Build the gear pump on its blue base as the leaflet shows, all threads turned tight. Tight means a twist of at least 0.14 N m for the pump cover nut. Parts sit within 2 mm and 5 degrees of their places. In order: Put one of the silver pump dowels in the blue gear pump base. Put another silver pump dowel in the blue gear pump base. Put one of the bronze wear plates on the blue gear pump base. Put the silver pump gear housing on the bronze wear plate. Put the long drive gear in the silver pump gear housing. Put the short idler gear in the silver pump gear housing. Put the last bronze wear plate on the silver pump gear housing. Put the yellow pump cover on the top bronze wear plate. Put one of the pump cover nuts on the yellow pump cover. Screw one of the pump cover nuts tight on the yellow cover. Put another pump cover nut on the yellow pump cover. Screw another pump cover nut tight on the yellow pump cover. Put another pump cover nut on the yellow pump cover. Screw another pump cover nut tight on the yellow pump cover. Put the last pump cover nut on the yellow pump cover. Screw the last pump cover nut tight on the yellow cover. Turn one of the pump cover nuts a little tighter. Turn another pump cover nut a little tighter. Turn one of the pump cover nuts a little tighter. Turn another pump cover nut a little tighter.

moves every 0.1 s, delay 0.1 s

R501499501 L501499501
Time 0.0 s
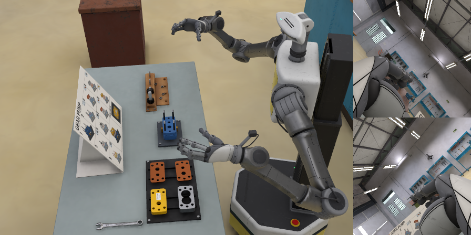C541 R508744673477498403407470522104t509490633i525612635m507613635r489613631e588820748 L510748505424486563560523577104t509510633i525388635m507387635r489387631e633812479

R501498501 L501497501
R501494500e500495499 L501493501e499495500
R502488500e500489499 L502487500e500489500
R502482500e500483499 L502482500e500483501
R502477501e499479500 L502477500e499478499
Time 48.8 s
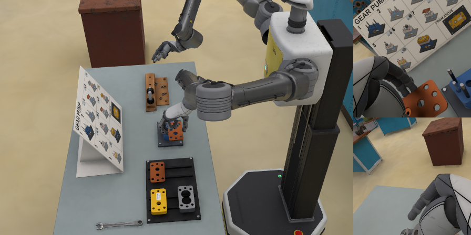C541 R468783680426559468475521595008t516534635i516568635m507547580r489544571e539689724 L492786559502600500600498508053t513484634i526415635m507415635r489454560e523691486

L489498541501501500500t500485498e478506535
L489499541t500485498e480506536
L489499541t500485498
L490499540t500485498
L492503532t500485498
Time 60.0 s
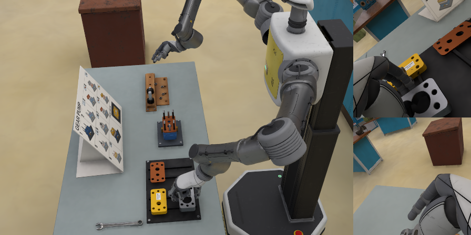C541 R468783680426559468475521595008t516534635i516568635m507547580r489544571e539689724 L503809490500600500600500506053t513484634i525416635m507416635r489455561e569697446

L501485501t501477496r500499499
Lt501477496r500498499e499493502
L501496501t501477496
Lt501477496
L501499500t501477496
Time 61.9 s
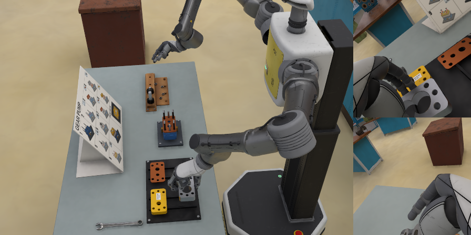C541 R468782680426559468475521595008t516534635i516568635m507547580r489544571e539689724 L502795495500600500600500506053t513484634i526416636m507416635r489453560e572689447

L488486555t501477496e452495521
L488488557t501477496e449497524
L489487557t501477496e449498528
L489487556t501477496e450498532
L490487556501500500500t501477496e453498535
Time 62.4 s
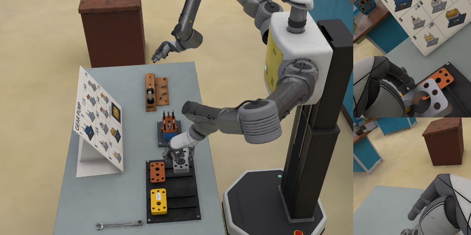C541 R467783680426559468475521595008t516534635i516568635m507547580r489544571e539689724 L496788523500600500600500507053t513484634i526416636m507416635r489453560e547687461

L489487556t501477496e455498538
L489489555t501477496e457498541
L489491553t501477496
L490493551t501477496
L491495549t501477496
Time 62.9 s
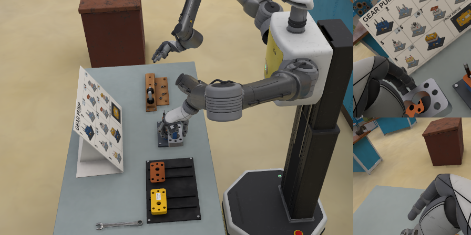C541 R467783680426559468475521595008t516534635i516568635m507547580r489544571e539689724 L491783552501600500600499508053t513484634i526416636m507416635r489453560e527686483

L491497547t501477496
L491498546t501477496
L491498546t502477496e477505544
L491499546501499500500t502477496e480505545
L493503537t502477496
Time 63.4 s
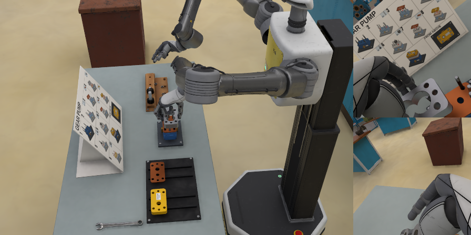C541 R467783680426559468475521595008t516534635i516568635m507547580r489544571e539689724 L487783579501600500600499508053t513484634i526416636m507416635r489453560e515689505

L496510522t502477496
L499511508t502477496
L501506501t502477496
Lt502477496
Lt502477496
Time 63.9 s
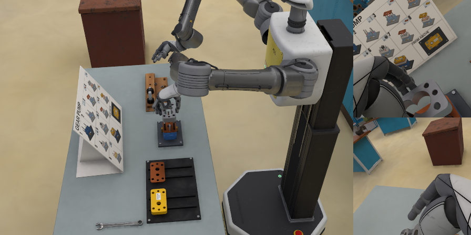C541 R467783680426559467475521595008t516534635i516568635m507547580r489544571e539689724 L485787585501600501600499509053t513484634i526416636m507416635r489453560e512692512

Lt502477496
L501500499t502477496
L501502498t502477496
L501504497t502477496
L501504498t502477496
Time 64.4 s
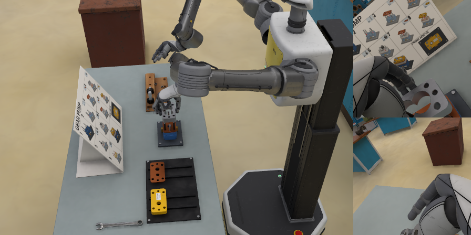C541 R468783680426559467475521595008t516534635i516568635m507547580r489544571e539689724 L485788585501600501600499508053t513484634i526416636m507416635r489453560e512693512

L501505499t502477496
L502508499t502477496m499512498
L502509499t502477496
L501506499t502477496
L501505499t502477496m499512497
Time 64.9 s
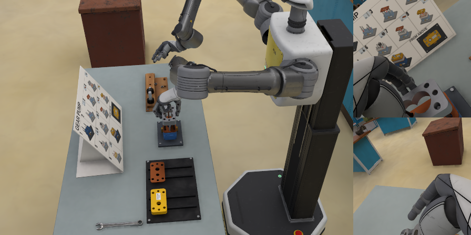C541 R467783680426559467475521595008t516534635i516568635m507547580r489544571e539689724 L485792585501600501600499508053t513484634i526416636m507415636r489453560e511696512

L501506499t502477496
L502509499t502477496i498512498
L502512499t502477496
L501513499t502477496
L501511499t502477496
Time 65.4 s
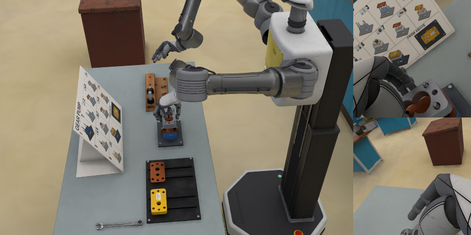C541 R467783680426559467475521595008t516534635i516568635m507547580r489544571e539689724 L485798585501600501600499508053t513484634i526416636m506416636r489453560e510700513

L502508499t502477496
L502506499t502477496
L502503499t502477496
Lt502477496
Lt502477496
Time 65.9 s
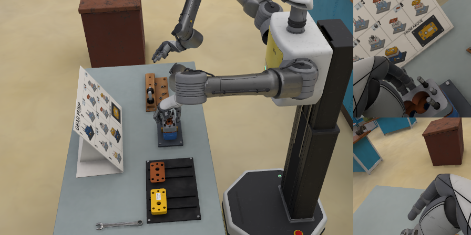C541 R468783680426559467475521595008t516534635i516568635m507547580r489544571e539689724 L485801585501600501600499508053t513484634i526416636m506416636r489453560e510702514

L501501499t502477496
L501501499501500500500t502477496
Lt502477496
L502501499t502477496
R500499495502499498500t500496499i500503500 L502502499t501488499i500506500m500506499
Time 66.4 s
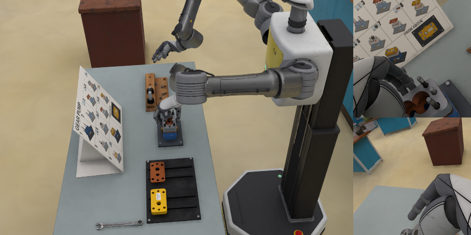C541 R468783680426559467475521595008t516534635i516568635m507547580r489544571e539689724 L485801585500600501600500508053t513484634i526416636m506416636r489453560e510702514

R500499487506498495500t499494499i500505500 Lt500501500i500501500m500501500
R499499476511497491500t499495500i500505500 L502500499i500499500m500499500
R498500465516495486500e466487460 L501496499
R496501455520492481500e460483445 L501489498t500500499i500499500m500499500
R495502445524489476500e457483431 L501480496501499501500t500501500i500499500m500499500
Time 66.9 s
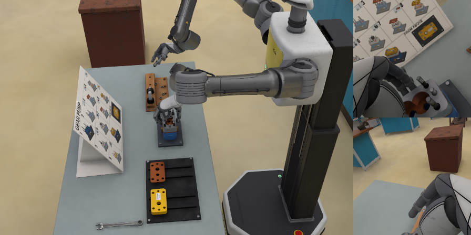C541 R466784668442578477470507595016t515528634i517573635m507547580r489544571e526684709 L485799585501600501600499508057t512487634i526414636m506414636r489453560e510701513

R495503439525487472500 L502480487501495503500t499504500i500495500m500495500
R495503438524486471500 L502488473502488507500t499505500i500493499m500493499r500502505
R496504444520486473500 L502496457504482511500i500495500
R497506453515488477500 L502498446506477514500t500501500r500501506
R499511468510492484500 L503497440508474515500r500501506
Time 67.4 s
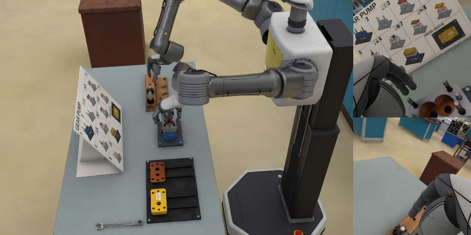C541 R464787643485599500451492587016t515528634i517573635m507547580r489544571e509682675 L484794572489599505596510527068t512491634i526407635m506407635r489455565e514699503

R500516484505496492500 L503495439510473515500r500501505
R501515496501498497500 L502494439511474515500r500501504
L502492439512474514500m500501500
L502491438513474514500
L502491438515475514500e534506457
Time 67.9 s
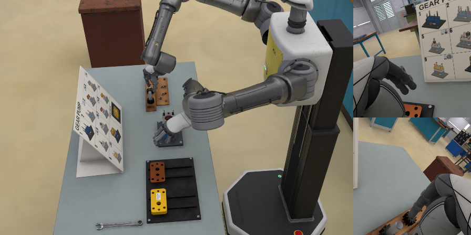C541 R464793636497600506445493583016t515528634i517573635m507547580r489544571e506686670 L483790541461591514569520570068t512491634i526407636m506407635r489456571e526704479

R501499500 L502492438517477514500e540503456
L501492439518478513500e544503458
L501492440519478512500e548501459
L501492441520480512500e549498465
L502492446519483511500
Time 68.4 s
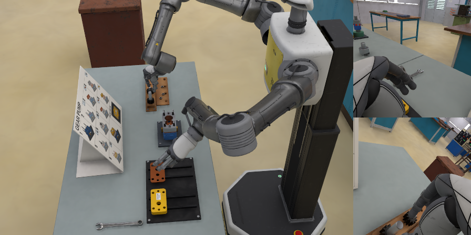C541 R464793636497600506445493583016t515528634i517573635m507547580r489544571e506686670 L480785507433572521529499596067t512491634i526407636m506408635r489456571e549704456

L502493455517486509500
L501494466513489507500
L501496477510493505500
L500498486506496503500
hold
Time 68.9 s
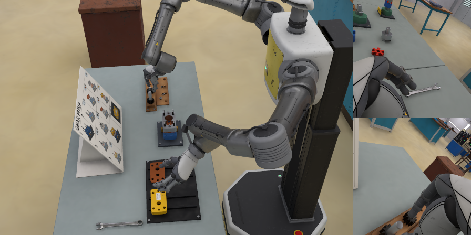C541 R464793636497600506445493583016t515528634i517573635m507547580r489544571e506686670 L479783490423559523513479597067t512491634i526407636m506408635r489456571e564702447

hold
hold
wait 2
L501498502
L501498503
hold
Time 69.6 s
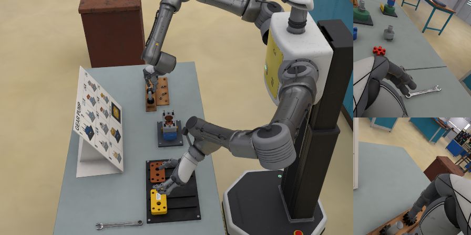C541 R464793636497600506445493583016t515528634i517573635m507547580r489544571e506686670 L479783490422559523513479597067t512491634i526407636m506408635r489456571e564702447

hold
hold
R498506501
R494512502
R495515502
R497514502
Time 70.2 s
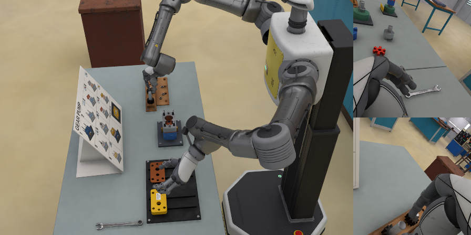C541 R462796637497600506445493583016t515528634i517573635m507547580r489544571e505690669 L479783490422559523513479597067t512491634i526407636m506408635r489456571e564702447

R500512501
R501510501
R502506501
hold
hold
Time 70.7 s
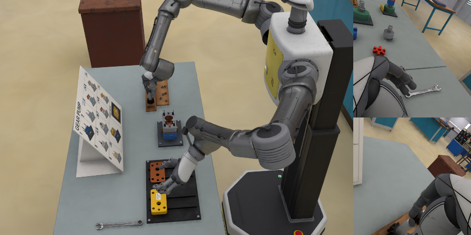C541 R462802637497600506445493583016t515528634i517573635m507547580r489544571e504693668 L479783490422559523513479597067t512491634i526407636m506408635r489456571e564702448

hold
Rt501505500i500498500
Rt501506500i500496500
Rt501506500
Rt501505500i500496500
Rt501505500i500496500
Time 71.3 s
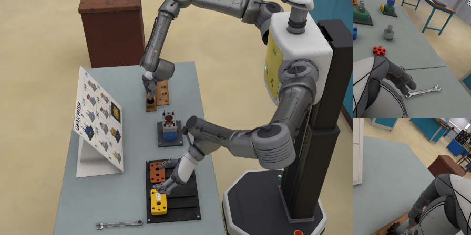C541 R462802637497600506445493583007t516535635i517569635m507547580r489544571e504693668 L479783490422559523513479597067t512491634i526407636m506408635r489456571e564702448

Rt501504500i500496500
Rt500500499i500496500
Rt500499500i500496500
Rt500503499i500499499
Rt501509498i501496498m500500499r500500499
Rt501513496i501492497m500500496r500500497
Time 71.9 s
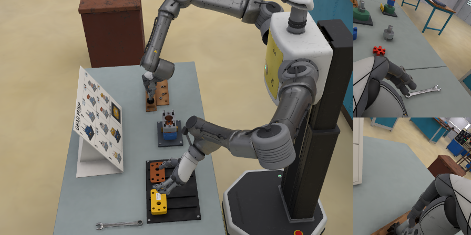C541 R462802637497600506445493583004t516537634i517566635m507547580r489544571e504693668 L479783490422559523513479597067t512491634i526407636m506408635r489456571e564702447

Rt501513496i501490497
Rt501511497m500500497r500500497
Rt501511497m500500497r500500497
R501498501t501511497m500500497r500500497
R500496501t501511497m500500497r500500497
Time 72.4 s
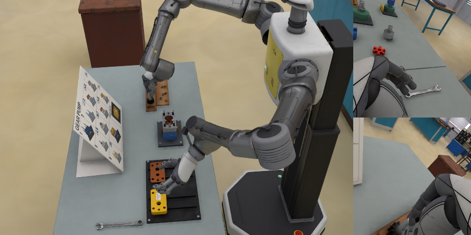C541 R462801637497600506445493583002t517538634i517565635m507548574r489544566e504693668 L479783490422559523513479597067t512491634i526407636m506408635r489456571e564702448

R500492501t501511497m500500497r500501497
R501489501t501511497m500500497r500501497
R502487501t501511497m500500497r500501497
R501486501t501511497m500500497
R501487501t501511497m500501497r500501498
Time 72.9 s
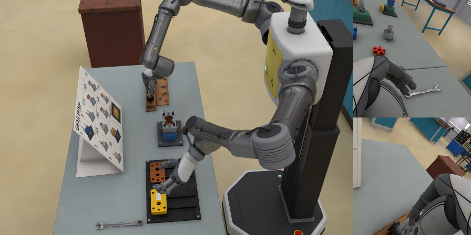C541 R462796637496600506445493583002t517538634i517566635m507548569r489545561e505690669 L479783490422559523513479597067t512491634i526407636m506408635r489456571e564702447

R501492501t501511497
Rt501511496r500501499
Rt501511496
Rt501511496
R501493501t500510497
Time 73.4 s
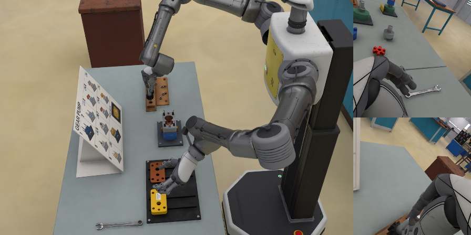C541 R462795637497600506445493583003t517539634i517566635m507549568r489546560e506688670 L479783490422559523513479597067t512491634i526407636m506408635r489456571e564702447

R501483501t500510497e503489499
R505473497500501500500t500510497
R512468489500504500500t500511497
R521471478500507500500t500511497
R528479468500509500500t500511497
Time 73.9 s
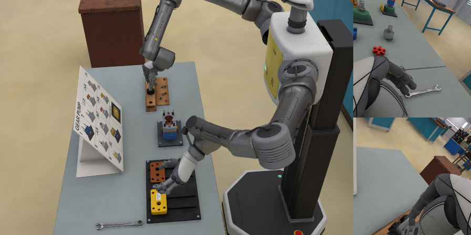C541 R467782630496600506450493587003t517538634i517566635m507549568r489546560e508680668 L479783490422559523513479597067t512491634i526407636m506408635r489456571e564702447

R532486462500511500500t500511497
R534490460499512500500t500511497
R533490460499512500500t500511496
R530491459499512499500t500511496
R524494458499512499500t500511496i502489497
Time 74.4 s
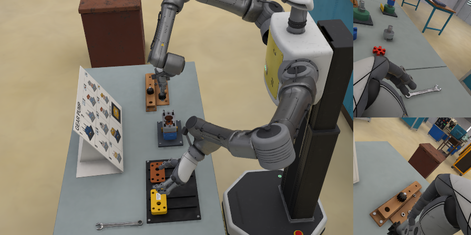C541 R481777611497600505467494594003t517539634i517566635m507549568r489546560e506680651 L479783490422559523513479597067t512491634i526407636m506408635r489456571e564702448

R517497457499511499500t500510497
R511498457500510500500t500510497e501513458
R507499457500510500500t500510497e503513458
R506501460499509500500t500511497e504515461
R505506465499508500500t500511496
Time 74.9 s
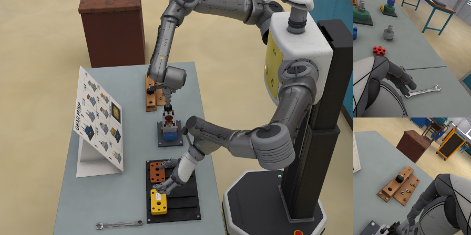C541 R485777586499600506487494599003t516538634i517565635m507549568r489546560e507686630 L479783490423559523513479597067t512491634i526407636m506408635r489456571e564702448

R504512476499506500500t500511496
R503516489t500511496
R501514499t500511497
R501507503t500511497
Rt500511497
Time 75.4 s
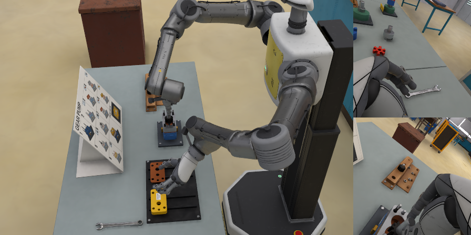C541 R485784581499600505491495599003t516538634i517565635m507549568r489546560e507693624 L479783490423559523513479597067t512491634i526407636m506408635r489456571e564702448

Rt500511497
Rt500511496
Rt500511496
R501499501t500511496
R501501501500501500500t500511497
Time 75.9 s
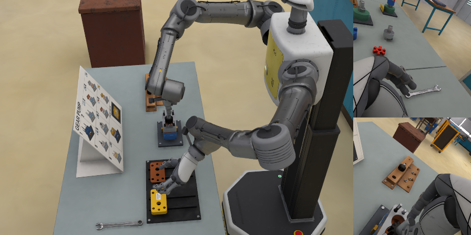C541 R486784581499600505491495599003t517538634i517565635m507549568r489546560e507692624 L479783490422559523513479597067t512491634i526407636m506408635r489456571e564702448

R501504500501502499500t500511497
R501504500t500511497
R501504501t500511497
R501504502t500511496
R501505502t500511496
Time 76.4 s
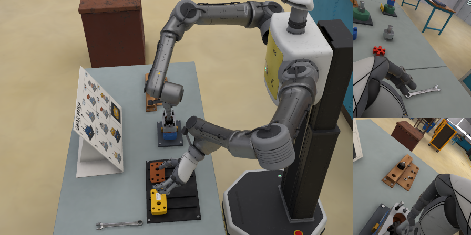C541 R486786581500600506492494600003t516538634i517565635m507549568r489546560e506695623 L479783490422559523513479597067t512491634i526407636m506408635r489456571e564702448

R501505501t500511496
R501504501t500511497
R501504501t500511497
R501505501t500511497
R501505501t500511497
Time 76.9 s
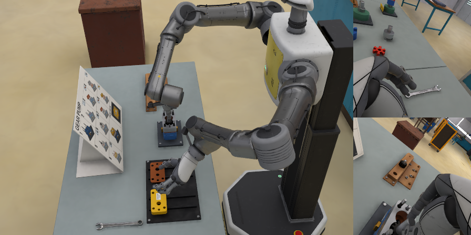C541 R486790581500600506492494600003t516538634i517565635m507549568r489546560e506697622 L479783490422559523513479597067t512491634i526407636m506408635r489456571e564702448

R501504501t500511496
Rt500511496
Rt500511496
Rt500510497
Rt500510497
R501500502t500508498i501492498
Rt500503499i500497499
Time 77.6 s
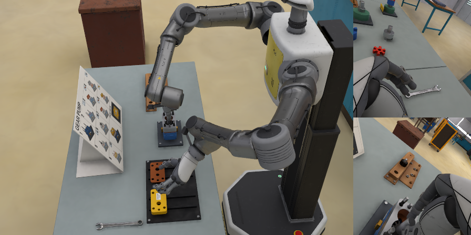C541 R486791581500600506492494600003t516538634i517565635m507549568r489546560e506698622 L479783490422559523513479597067t512491634i526407636m506408635r489456571e564702448

Rt500499500i500501500
R501500501
Ri500501500
Rt500499500i500501500
Rt500497500i500503500
Rt499492500i500506500m500499503r500499503
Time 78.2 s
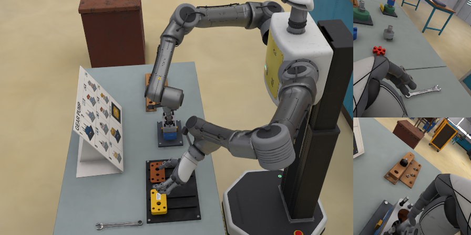C541 R486791581500600506492494600008t516535634i517569635m507549568r489546560e506698622 L479783490422559523513479597067t512491634i526407636m506408635r489456571e564702448

Ri499505500m500498505r500498506
Ri499502500m500499508r500498508
Rm500498506r500498507
Rm500498504r500499505
R501498501m500500502
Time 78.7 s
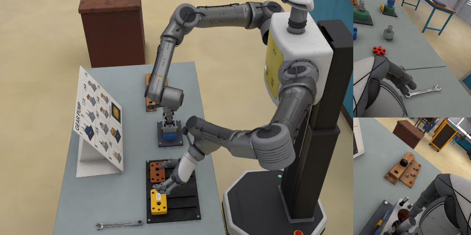C541 R486791581500600506492494600014t515529634i516573636m507545576r489543570e506698622 L479783490422559523513479597067t512491634i526407636m506408635r489456571e564702448

R501494501m500502504
R501490501r500500501
R501489501m500501502
R501489503t500502500i500499500
R499490508500497500500t500505499i500495499r500500499
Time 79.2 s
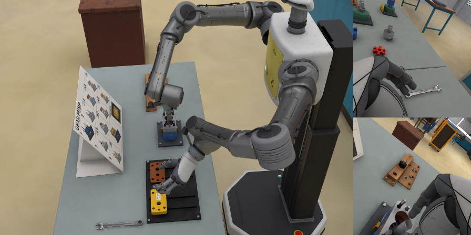C541 R485787582500600506492494600014t515530634i516572636m507547580r489543571e506696623 L479783490422559523513479597067t512491634i526407636m506408635r489456571e564702448

R495491517500492500500t500501500i500499500r500501500
R490494531500485500500
R486497544499479500500r500500501
R482499555499473500500
R480501562500470500500
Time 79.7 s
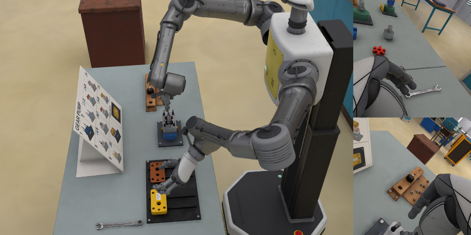C541 R479785602498600505458495591013t515530634i516571636m507547580r489543572e505687640 L479783490423559523513479597067t512491634i526407636m506408635r489456571e564702448

R479503564500469500500e502480559
R479506564500469500500e505484561
R479508564500469500500e509488564
R480510564500469501500
R480510563500469501500
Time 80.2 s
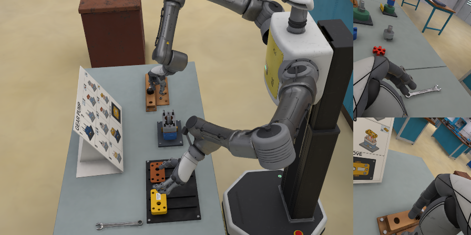C541 R469790635496600503416495554013t515530634i516571636m507547580r489543572e510678672 L479783490422559523513479597067t512491634i526407636m506408635r489456571e564702447

R480509561500470502500
R482510554500474502500
R486511544500479502500e518513549
R491515527500487501500e509519532
R495518513500495501500
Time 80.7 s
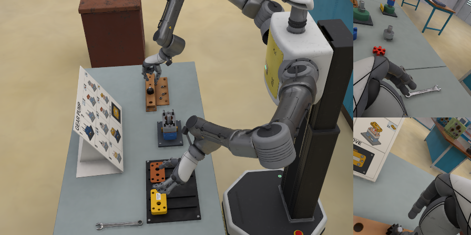C541 R463797656494600501402494520013t515530634i516571636m507547580r489543572e520682699 L479783490422559523513479597067t512491634i526407636m506408635r489456571e564702447

R498512504500499501500
R500504500
hold
hold
hold
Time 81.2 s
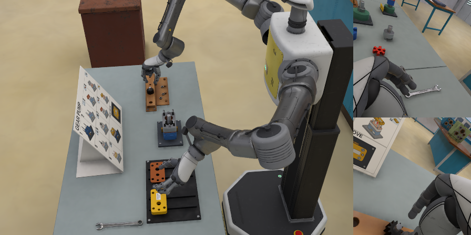C541 R462799656493600501402493520013t515530634i516571636m507547580r489543572e520685700 L479783490422559523513479597067t512491634i526407636m506408635r489456571e564702447

hold
R498506499
R496512497
R497515497
R499513498
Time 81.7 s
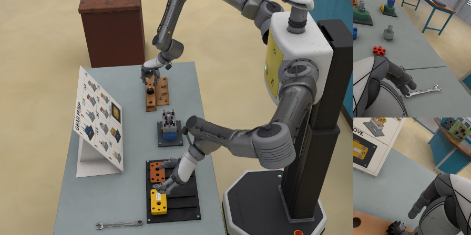C541 R461803656493600501402493520013t515530634i516571636m507547580r489543572e517688698 L479783490423559523513479597067t512491634i526407636m506408635r489456571e564702448

R501512500
R501510501
R501506501
hold
hold
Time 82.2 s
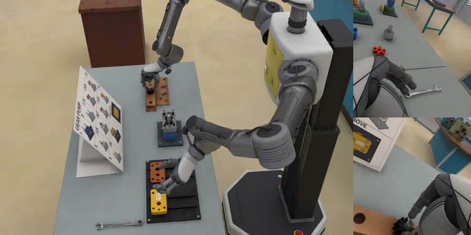C541 R461808655493600501402493520013t515530634i516571636m507547580r489543572e516691698 L479783490422559523513479597067t512491634i526407636m506408635r489456571e564702448

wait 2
Rt501504500i500496500
Rt501505500i500495500
Rt501505500i500495500
Rt501504500i501494500
R501500501t501504500i501494500
Rt501504500i501494500
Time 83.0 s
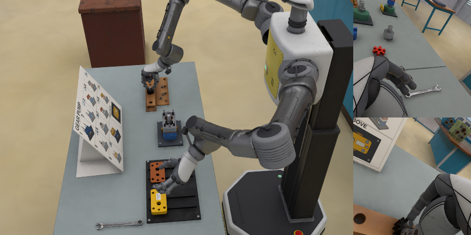C541 R461807655493600501402493520005t516535634i517565636m507547580r489543572e516691698 L479783490422559523513479597067t512491634i526407636m506408635r489456571e564702447

Rt500503499i500496499r500500499
Rt501507498i501492497m500500498r500500498
Rt501511496i502489495m500500496r500500497
Rt501512496i502489496r500500497
Rt501511496m500500497r500500497
